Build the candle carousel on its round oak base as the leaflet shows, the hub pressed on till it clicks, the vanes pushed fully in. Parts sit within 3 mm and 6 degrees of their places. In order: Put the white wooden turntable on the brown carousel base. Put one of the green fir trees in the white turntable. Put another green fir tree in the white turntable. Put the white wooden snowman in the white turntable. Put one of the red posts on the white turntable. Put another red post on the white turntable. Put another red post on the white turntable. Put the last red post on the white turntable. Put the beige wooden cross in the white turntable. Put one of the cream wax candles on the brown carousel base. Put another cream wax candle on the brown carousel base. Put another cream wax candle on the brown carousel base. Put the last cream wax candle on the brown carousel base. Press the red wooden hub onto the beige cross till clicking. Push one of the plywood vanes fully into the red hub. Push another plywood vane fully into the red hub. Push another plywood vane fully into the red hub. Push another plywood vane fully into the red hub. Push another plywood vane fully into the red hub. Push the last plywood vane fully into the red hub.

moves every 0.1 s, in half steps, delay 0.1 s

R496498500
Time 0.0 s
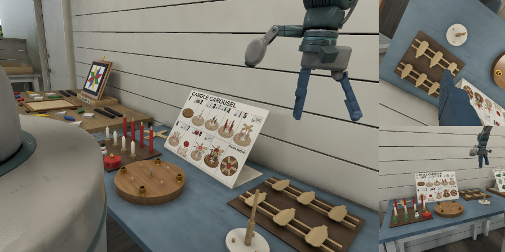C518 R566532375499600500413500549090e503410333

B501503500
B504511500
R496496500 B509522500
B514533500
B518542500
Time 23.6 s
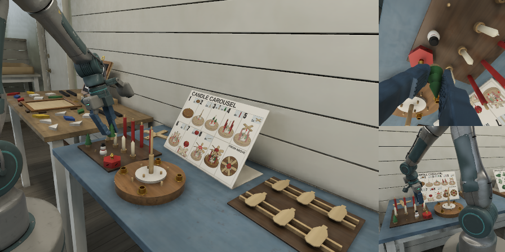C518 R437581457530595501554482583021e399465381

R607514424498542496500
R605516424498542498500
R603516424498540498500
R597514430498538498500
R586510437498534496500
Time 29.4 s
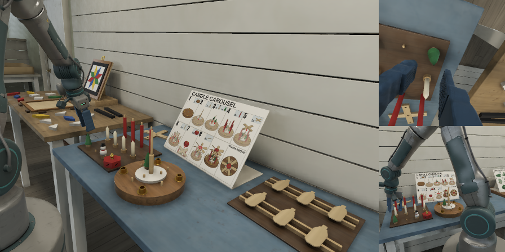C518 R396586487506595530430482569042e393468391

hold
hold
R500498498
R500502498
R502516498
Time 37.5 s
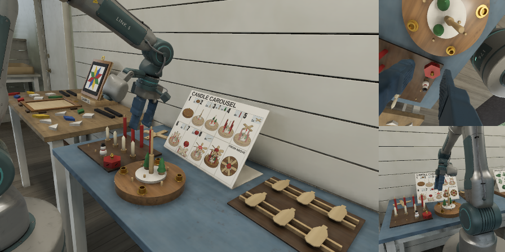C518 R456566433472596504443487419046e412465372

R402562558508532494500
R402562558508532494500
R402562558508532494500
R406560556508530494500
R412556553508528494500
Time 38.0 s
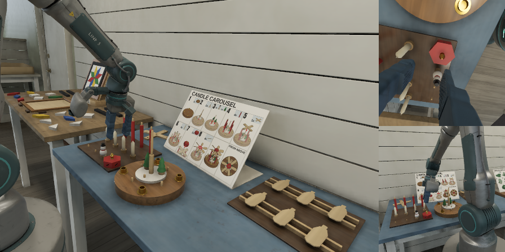C518 R432582448481597516423495437046e405464372

R426546543506524496500
R445534530504518498500
R467518519504510500500
hold
hold
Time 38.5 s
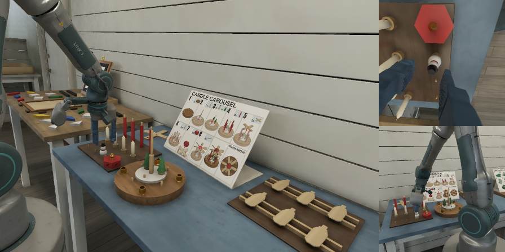C518 R419591457487597522413500450046e402465377

R500498498
hold
R500504498
R500524498
R502546500
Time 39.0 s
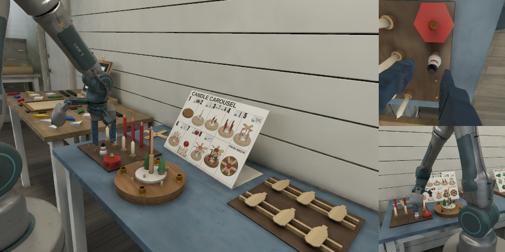C518 R419593457486597522414499450046e403465379

R504554500
R504548500
R504536500
R504528500500500500470
R504514500
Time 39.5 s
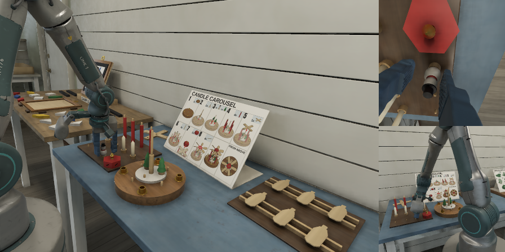C518 R420604458486597522414499450046e407468388

hold
hold
hold
R500498498
R500494498
R500470498
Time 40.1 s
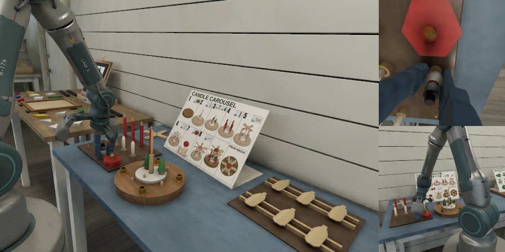C518 R420605458486597522414499450024e407469389

R502440496500502500500
R511410486502508500500
R523402473500518500500
R548424446500536500500
R571462425498552500500
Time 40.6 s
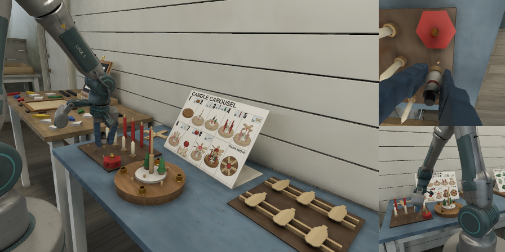C518 R422590455488596523411499455024e403464375

R584490409500560500500
R588502405498562498500
R588504403498564498500
R588506403498564498500
R588504403498564498500
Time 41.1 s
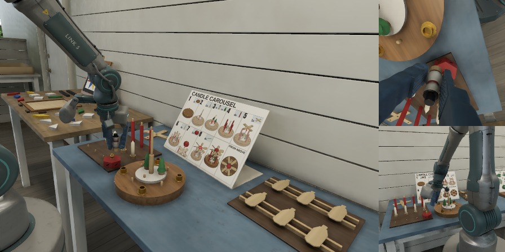C518 R441586434499596526400498502024e398462360

R586506405496562498500
R583508425496554498500
R578512449498544498500
R565514482498528498500
R546514504
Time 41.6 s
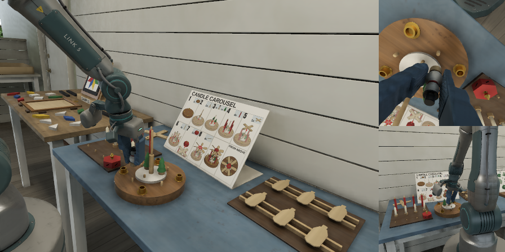C518 R462587415511597523412498548024e398462358

R524510511
hold
hold
hold
hold
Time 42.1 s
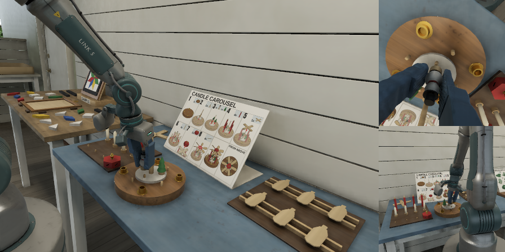C518 R468590416513597522415500553024e403463362

R500510500
R502520498502500502500
R502524498
R500516498
R498512498
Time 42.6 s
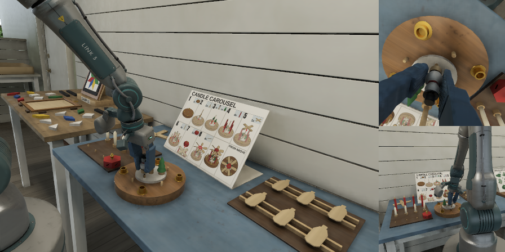C518 R469593416512597523415498553024e406463364

R498510498
R498514498
R498514500
R498510500
hold
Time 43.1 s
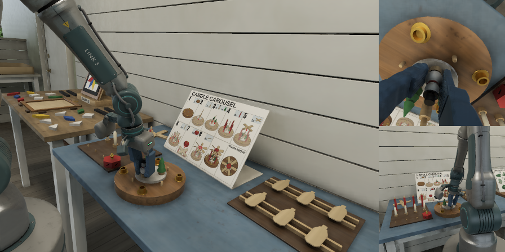C518 R469597416512597523415498553024e409464366

hold
R498500498500500500518
hold
hold
hold
hold
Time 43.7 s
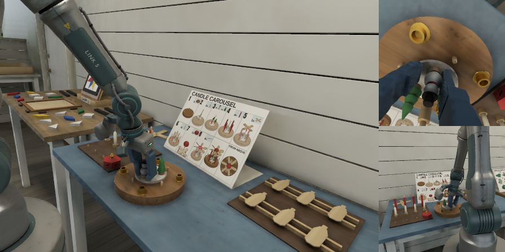C518 R469597416512597523415498553043e409464366

hold
R498484500
R494460502
R492426504
R494396502
R498378500
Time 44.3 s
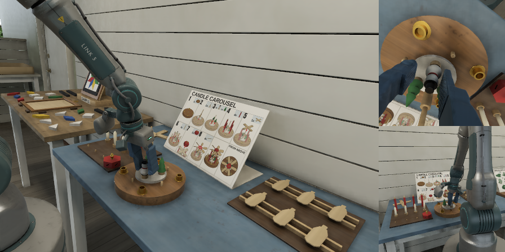C518 R468591416513597523415498553042e404463362

R498370500
R498374510498500502492
R497380526496500504500
R496414556494498504500
R493464590490498506500
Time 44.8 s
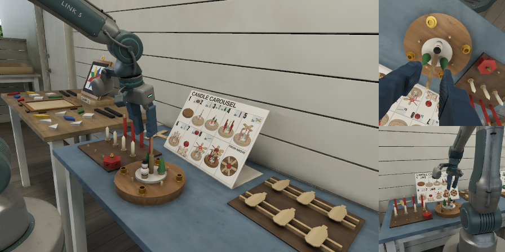C518 R468560418512597522415498553034e390462352

R490508616488498508500
R491530626488498508500
R491534624490498508500
R489536622490496508500
R489534622490496508500
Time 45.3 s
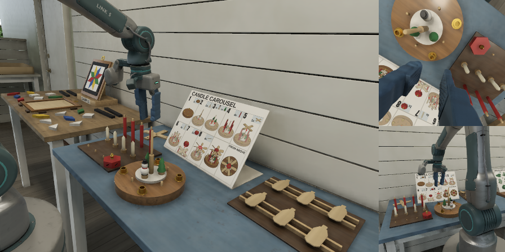C518 R467560445507599512415500552034e405464369

R489536622490498508500
R490536616490498506500
R490538608492498506500
R491538582494498504500
R494540546
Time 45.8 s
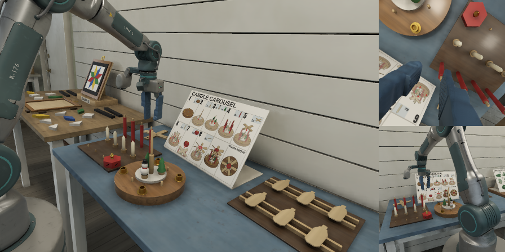C518 R465569474501600501414500550034e418474396

R497532516
R500516502502500502500
hold
R500498500
hold
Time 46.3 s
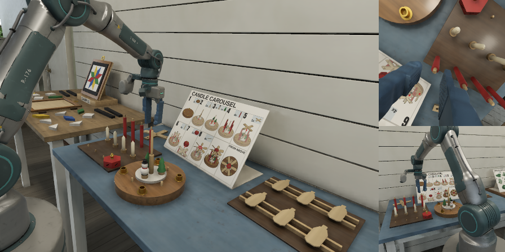C518 R464575480499600499414500550034e421478403

R498502498
R500522498
R502544496
R504554496500498498500
R502548496
R502536496
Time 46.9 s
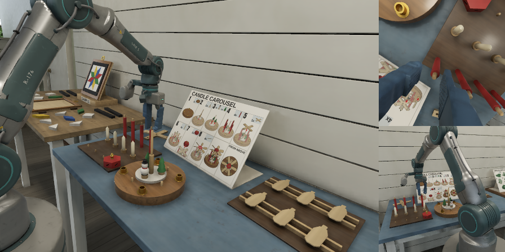C518 R465583480499600499413500550034e422479405

R504526494502500500466
R504514496
hold
hold
R498492498
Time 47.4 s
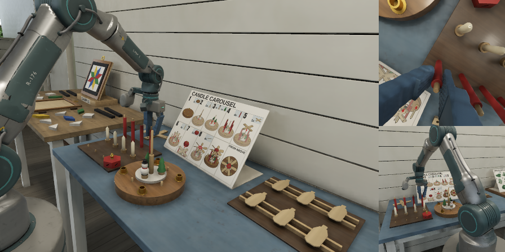C518 R466589480500600500413500549015e423481407

R498466498
R502440492
R518432459500504500500
R537446417500508500500
R552462388500510500500
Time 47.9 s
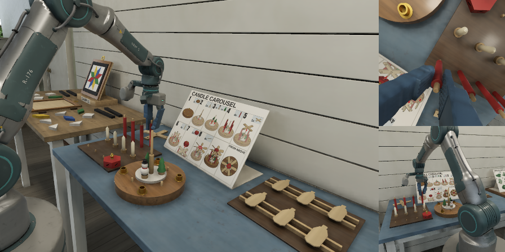C518 R467580477500600500413500550014e422478402

R557472380498508500500
R557480378498508500500
R557482378498510500500
R555482382498510498500
R548486394496508498500
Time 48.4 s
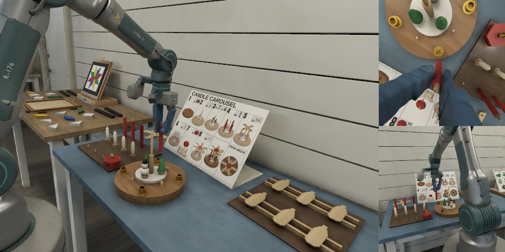C518 R480574448499600502418498557014e421470385

R533506427
R518526461498502500500
R505524486498502500500
hold
hold
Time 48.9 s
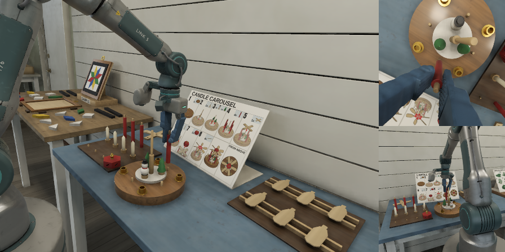C518 R487576433499600500420499560014e422469379

hold
hold
R500510500
R500518500
R500522500502500498500
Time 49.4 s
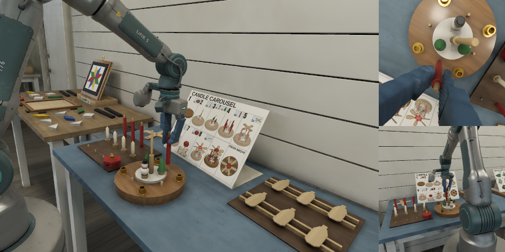C518 R487577433500600500420500560014e422469379

R498514500502500498500
R496510498
R498512498
R498516500
R498518500
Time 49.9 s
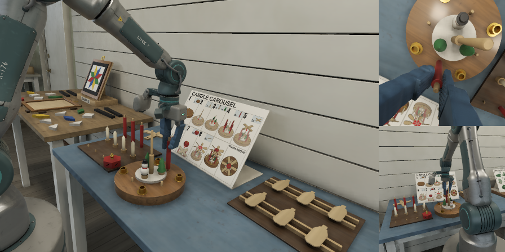C518 R488582433500600501420500561014e424470380

R498512500
hold
hold
R498502498500500500516
hold
hold
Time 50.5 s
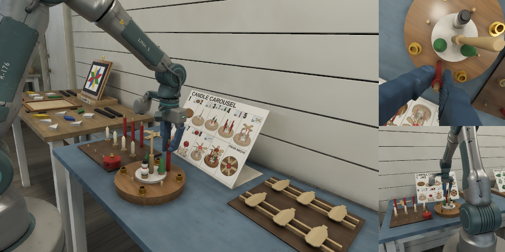C518 R488583433500600501420500560014e425470381

hold
hold
hold
R496482500
R494460504
R487434514500500500504
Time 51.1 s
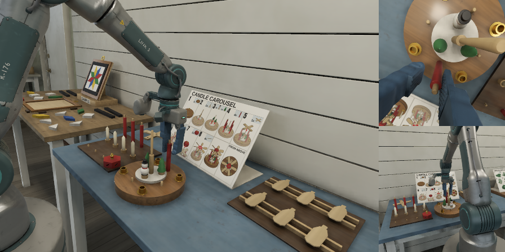C518 R488583433500600501420500560030e424470381

R481416525500502500500
R466426551500504500500
R449460582500504500500
R436492606500506500500
R432504613500506502500
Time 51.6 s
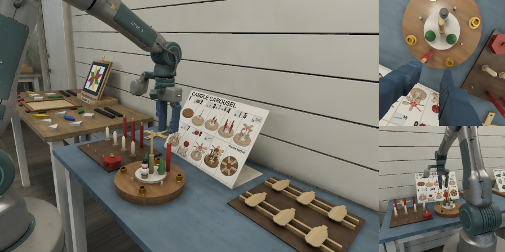C518 R481568442500600501422500562035e419468380

R432504613500508502500
R432504611500508502500
R432504611502506500500
R432502611502506500500
R434504610502506500500
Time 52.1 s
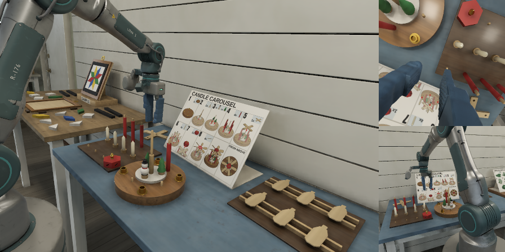C518 R465569471500600499426501567034e418473395

R440508604502506502500
R453516578502504502500
R472528545
R487530518502502500500
hold
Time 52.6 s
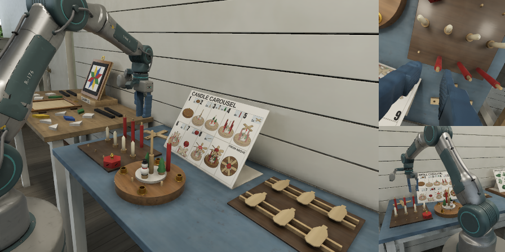C518 R452574493500600499429501570034e417481411

hold
hold
hold
hold
hold
R500524496
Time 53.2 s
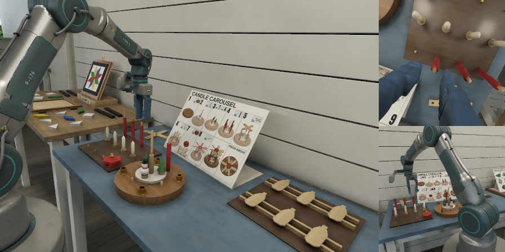C518 R452575494500600500429500570034e417481411

R502548496
R504558494
R504546494
R504534492
R502526494502500500466
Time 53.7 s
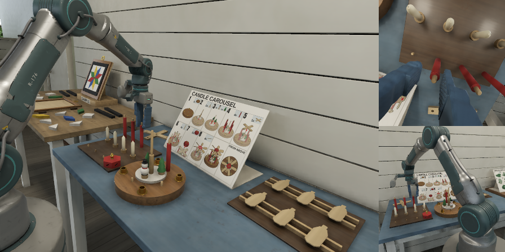C518 R453585493500600499429500571034e418483413

R502514496
hold
R500498498500500500500
R500492498
R500464498
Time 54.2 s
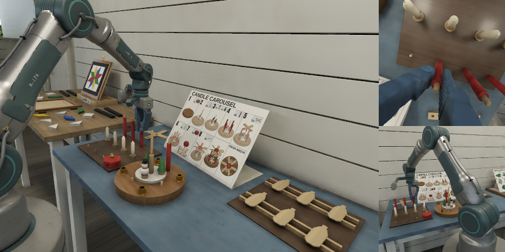C518 R453589492500600500429500570014e419484414

R500430494
R507396480
R516384459500502500500
R527396427500504500500
R536418399498504500500
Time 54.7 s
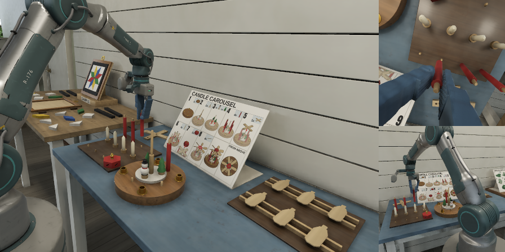C518 R455571489500600501429500571014e417478406

R545436382498504500500
R547440378498506500500
R547444378498506500500
R547444378498506500500
R547446378498506500500
